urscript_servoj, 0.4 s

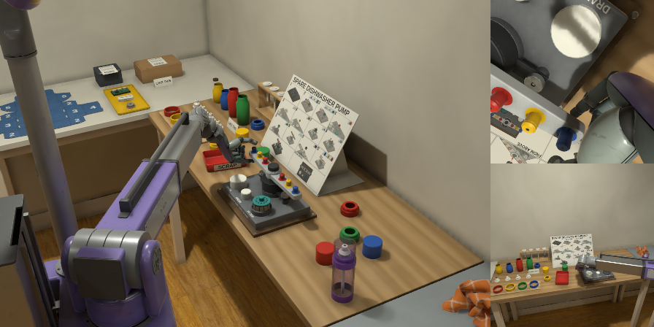R joints -66 86 270 -41 -70 -106, 530 677 960, 98 3 -17, -17 0 -98, 28, tips 15 15 122, 15 82 123, 7 34 83, -8 30 75, -17 31 65. Torso joints 662. Base. Camera 105 -895 1856, 21 84 -50, 96 -27 -5
servoj([-1.1554, 1.4970, 0.270, -0.7155, -1.2148, -1.8490])
rq_move(178)
set_thumb([0.015, 0.015, 0.122])
set_index([0.015, 0.082, 0.123])
set_middle([0.007, 0.034, 0.083])
set_ring([-0.008, 0.030, 0.075])
set_little([-0.017, 0.031, 0.065])
set_torso([0.662])
set_base([0.000, 0.000, 0.0000])

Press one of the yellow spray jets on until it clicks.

servoj([-1.1344, 1.4958, 0.247, -0.7112, -1.2002, -1.8652])
rq_move(187)
set_thumb([0.015, 0.019, 0.122])
set_index([0.015, 0.077, 0.123])
set_middle([0.006, 0.036, 0.087])
set_ring([-0.008, 0.031, 0.078])
set_little([-0.018, 0.033, 0.071])
